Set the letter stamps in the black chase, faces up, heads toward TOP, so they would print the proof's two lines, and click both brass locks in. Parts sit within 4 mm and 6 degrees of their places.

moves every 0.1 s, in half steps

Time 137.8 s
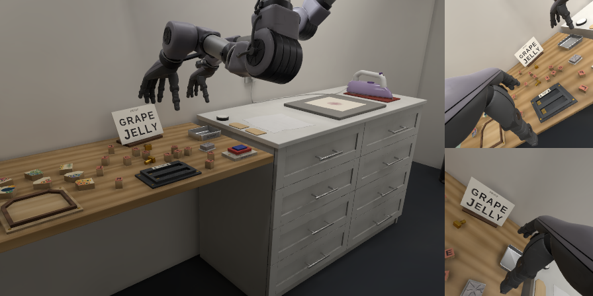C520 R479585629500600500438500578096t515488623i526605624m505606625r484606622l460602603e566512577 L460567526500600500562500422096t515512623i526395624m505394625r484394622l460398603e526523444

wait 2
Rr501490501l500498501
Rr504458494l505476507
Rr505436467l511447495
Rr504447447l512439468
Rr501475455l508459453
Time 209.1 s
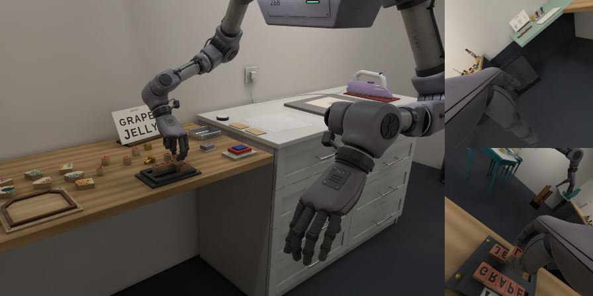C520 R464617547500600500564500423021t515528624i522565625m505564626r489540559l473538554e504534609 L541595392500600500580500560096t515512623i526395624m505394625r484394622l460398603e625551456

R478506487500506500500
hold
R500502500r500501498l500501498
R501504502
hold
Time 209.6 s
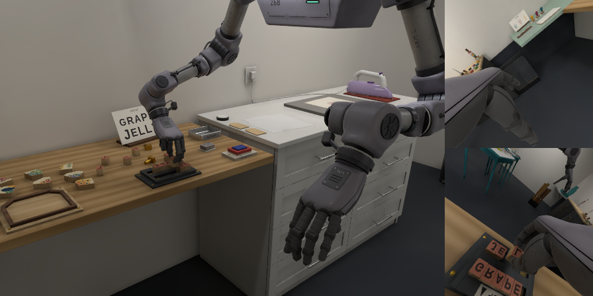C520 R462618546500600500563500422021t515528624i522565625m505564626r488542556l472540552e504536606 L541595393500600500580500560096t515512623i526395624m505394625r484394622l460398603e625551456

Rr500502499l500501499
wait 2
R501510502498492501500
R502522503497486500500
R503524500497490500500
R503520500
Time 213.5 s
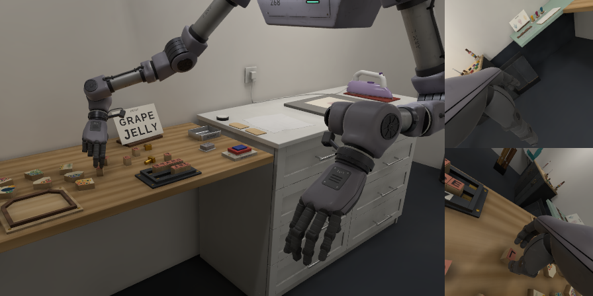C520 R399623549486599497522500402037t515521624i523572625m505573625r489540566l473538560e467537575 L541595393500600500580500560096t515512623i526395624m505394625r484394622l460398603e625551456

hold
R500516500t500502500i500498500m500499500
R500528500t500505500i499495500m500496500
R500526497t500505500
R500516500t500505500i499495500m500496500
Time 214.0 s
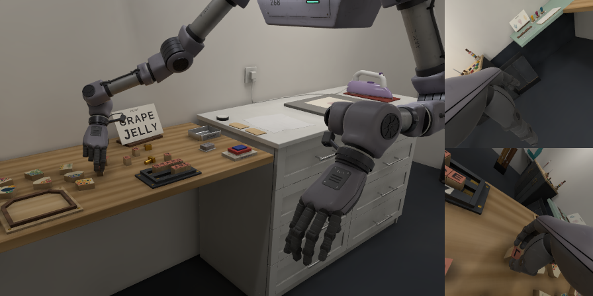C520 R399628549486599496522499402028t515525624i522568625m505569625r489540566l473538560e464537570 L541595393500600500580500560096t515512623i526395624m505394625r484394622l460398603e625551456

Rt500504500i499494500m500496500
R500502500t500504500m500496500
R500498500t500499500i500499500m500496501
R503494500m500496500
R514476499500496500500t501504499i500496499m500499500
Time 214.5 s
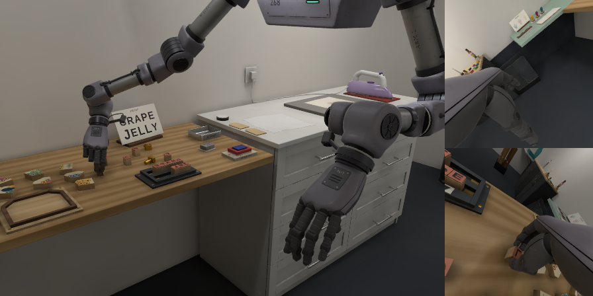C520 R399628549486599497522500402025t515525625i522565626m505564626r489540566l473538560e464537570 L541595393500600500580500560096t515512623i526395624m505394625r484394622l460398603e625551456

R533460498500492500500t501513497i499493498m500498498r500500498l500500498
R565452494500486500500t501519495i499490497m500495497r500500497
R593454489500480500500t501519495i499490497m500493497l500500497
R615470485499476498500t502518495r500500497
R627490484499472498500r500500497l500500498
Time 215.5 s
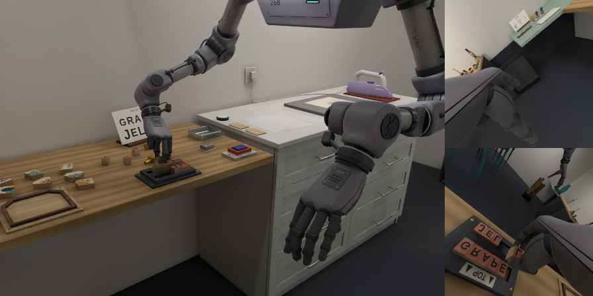C520 R454617543488599492559500419021t514528624i522564625m505565625r488541558l473539554e500535606 L541595393500600500580500560096t515512623i526395624m505394625r484394622l460398603e625551456

R551502495499488498500
R522502496r500501498l500501498
R509502499
R500502500
R498504501
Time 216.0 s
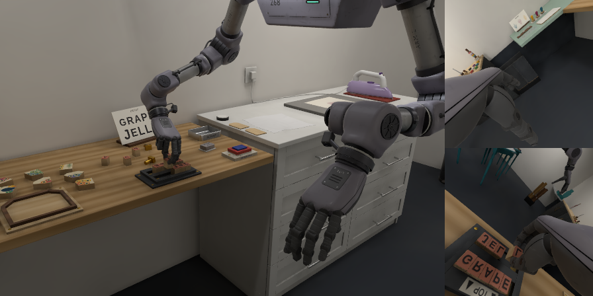C520 R458618542489599491562500422021t515528624i522564625m505565625r488542556l472540552e504535607 L541595393500600500580500560096t515512623i526395624m505394625r484394622l460398603e625551456

hold
hold
hold
R500512503501502494500
R501522504500502490500
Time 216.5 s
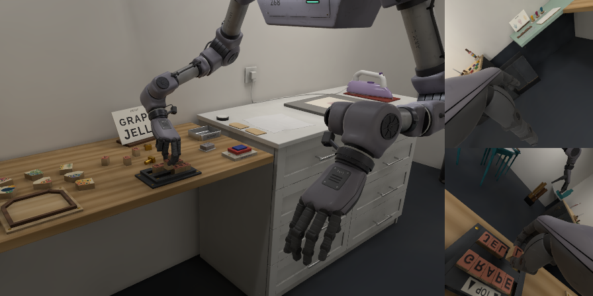C520 R458620543492599492561498421021t515528624i522564625m505565625r488542556l472540552e504536606 L541595393500600500580500560096t515512623i526395624m505394625r484394622l460398603e625551456

R501524502501502492500
R501520502
R503516500
R503514500
R501512502
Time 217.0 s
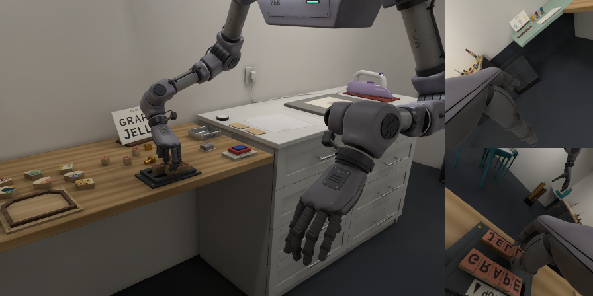C520 R459625543494600492561497421021t515528624i522564625m505565625r488542556l472540552e505540602 L541595393500600500580500560096t515512623i526395624m505394625r484394622l460398603e625551456

R501512502
R501508502
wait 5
R501500502
hold
hold
R501504502t501509498i500495499m500497499r500501500
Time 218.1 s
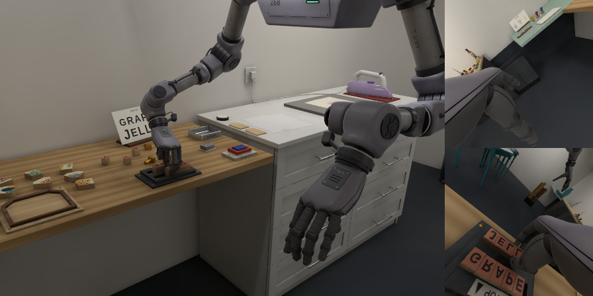C520 R459626543494600492561497421021t515528624i522564625m505565625r488542556l472540552e505541601 L541595393500600500580500560096t515512623i526395624m505394625r484394622l460398603e625551456

Rt501500500i500499500m500499500r500501500
R502504503t500499500i500501500m500501500r500499500
Rr500499500
R501500502t500499500i500501500m500501500
R500496500i500501500m500501500
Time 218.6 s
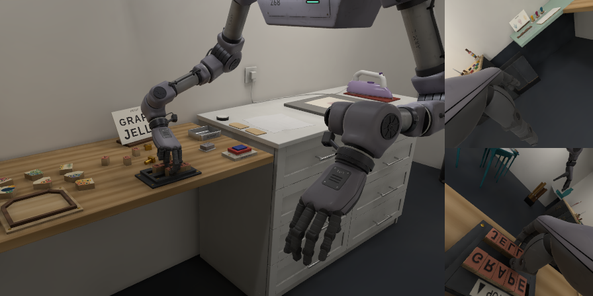C520 R460627544494600492561497421025t514526624i522566626m505566625r488542556l472540552e506541601 L541595393500600500580500560096t515512623i526395624m505394625r484394622l460398603e625551456

R496484501t500495500i501505500m500505500
R488472504498504501500t500495500i501507500m500506500r500499505l500499504
R465464516498512501500r500499507l501498505
R440466529498520501500t501498500i500503500m500502500r500499508l501498506
R409478542500530503500l500499504
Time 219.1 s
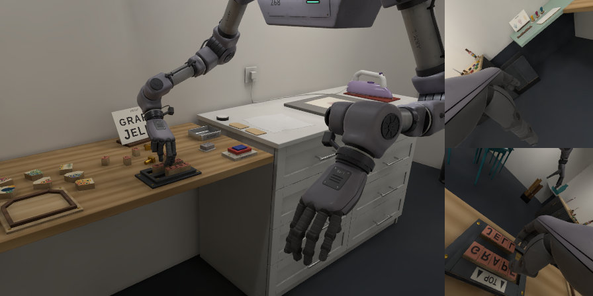C520 R452620547493599492554497416036t514521624i523573626m505572625r489540562l473538556e499534607 L541595393500600500580500560096t515512623i526395624m505394625r484394622l460398603e625551456

R392492549500538503500r500500503l500500503
R381498555500540503500r500500502
R378500557501540504500
R377502555502542503500
R381504554502542503500
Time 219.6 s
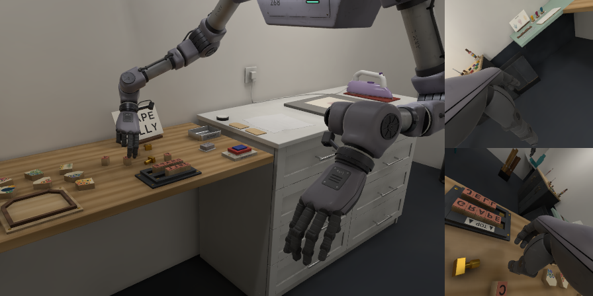C520 R421619562489599496520499402037t515521624i523573626m505572625r489540566l473538559e485529605 L541595393500600500580500560096t515512623i526395624m505394625r484394622l460398603e625551456

R386512551501538504500
R397522548502534503500
R425522533502526503500
R457518516502516503500
R481514509
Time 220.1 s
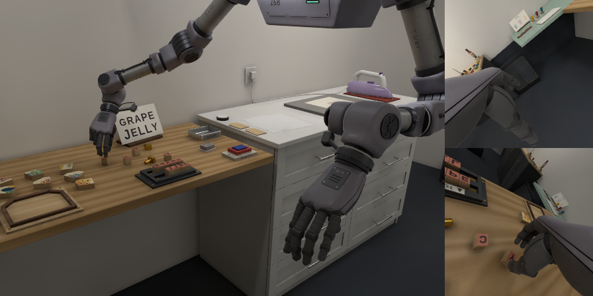C520 R398623572486599500493499400037t515521624i523573626m505572625r489540566l473538559e471532590 L541595393500600500580500560096t515512623i526395624m505394625r484394622l460398603e625551456

R496508501
hold
hold
hold
hold
hold
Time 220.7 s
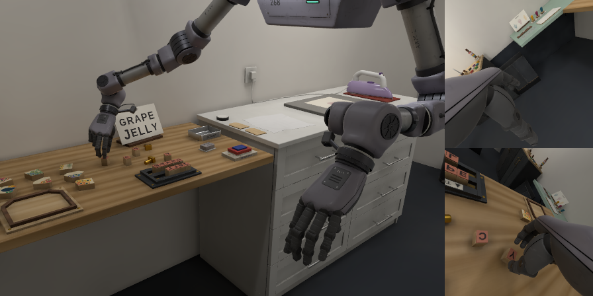C520 R397624572486599501492500400037t515521624i523573626m505572625r489540566l473538559e470533588 L541595393500600500580500560096t515512623i526395624m505394625r484394622l460398603e625551456

R498514501t500502500i500497500m500499500
R498526501t500505500i499493500m500495500
R500524497499500498500t500505500
R500516497t500505500i499493500m500495500
Rt500505500i499493499m500495500
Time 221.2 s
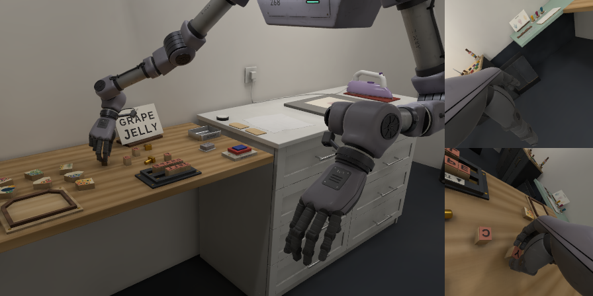C520 R397628572486599500492499400026t515526624i522566626m505567625r489540566l473538559e465533581 L541595393500600500580500560096t515512623i526395624m505394625r484394622l460398603e625551456

R500502500i499493499m500495500
Rt500499500i500498499m500495500
R503494500t500505499i500497499m500499499
R512478493500496500500t501513496i500495498m500497498r500500498l500500499
R527462486500490500500t502520495i499492498m500495498r500500497l500500497
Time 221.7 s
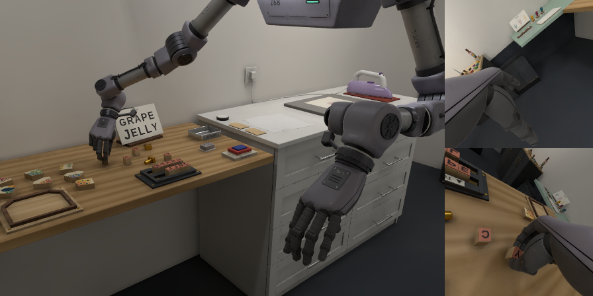C520 R398626572486599501493500400023t515526625i522563625m505564625r489540566l473538559e469533585 L541595393500600500580500560096t515512623i526395624m505394625r484394622l460398603e625551456

R555454470500480500500t502520494i499491497m500493497
R582454453500468500500t502518495i499490497r500500497
R609468435500460500500t502517495i499489497m500492497r500500497l500500498
R619486428497456500500l500500498
R622498426497452500500r500500497l500500498
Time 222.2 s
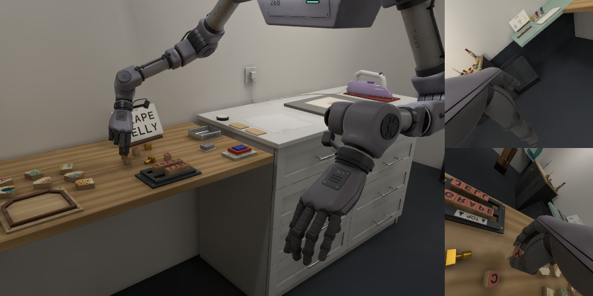C520 R421617559486599498523501403021t515528624i522563626m505564625r489540561l473538555e485529605 L541595393500600500580500560096t515512623i526395624m505394625r484394622l460398603e625551456

R625500426497452500500l500501498
R620500430499454498500
R607500437499458498500r500501498l500501498
R582500450499466498500
R551500468500478500500
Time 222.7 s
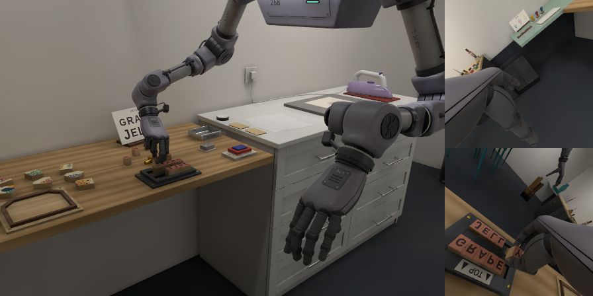C520 R449617542488599492557500418021t515528624i522563626m505564625r488541558l473539553e500537605 L541595393500600500580500560096t515512623i526395624m505394625r484394622l460398603e625551456

R525500484500490500500r500501498l500501499
R508502494
R502504499
hold
R500502500
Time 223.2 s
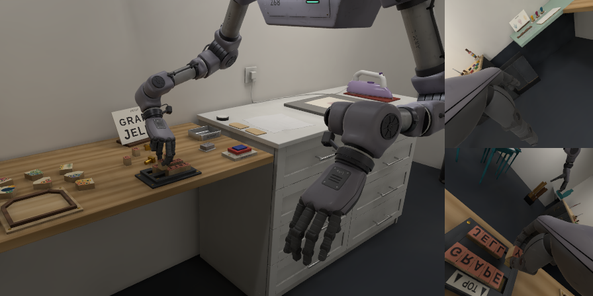C520 R454618539489599491562500422021t515528624i522563626m505564625r488542556l472540552e503539603 L541595393500600500580500560096t515512623i526395624m505394625r484394622l460398603e625551456

hold
hold
hold
hold
R501512502499504496500
R501524502498506494500
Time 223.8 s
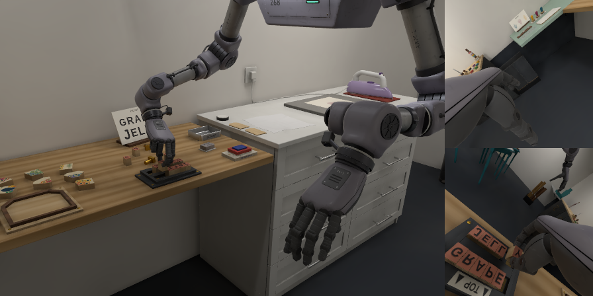C520 R454620539491599491561499421021t515528624i522563626m505564625r488542556l472540552e503539602 L541595393500600500580500560096t515512623i526395624m505394625r484394622l460398603e625551456

R501526502499506496500
R501520502
R501516502
R501514502
R503514500
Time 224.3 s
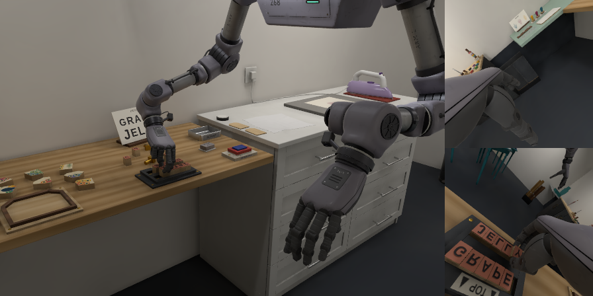C520 R455625540492599491559498419021t515528624i522563626m505564625r488542556l472540552e504542599 L541595393500600500580500560096t515512623i526395624m505394625r484394622l460398603e625551456

R503512500
R501508502
hold
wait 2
R501502502t501509498i500495499m500496499
R501504502t500501500i500499500m500499500
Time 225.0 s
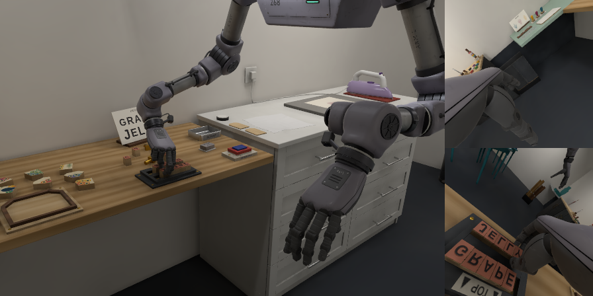C520 R455626540492599491559498419021t515528624i522564626m505565625r488542556l472540552e504543598 L541595393500600500580500560096t515512623i526395624m505394625r484394622l460398603e625551456

Rt500499500i500501500m500501500
hold
Rt500499500i500501500m500501500
R500498500i500501500m500501500
R500490500t500495500i501505500m500505500r500500501
R500480500t501494500i501508500m500507500r500499505l500499504
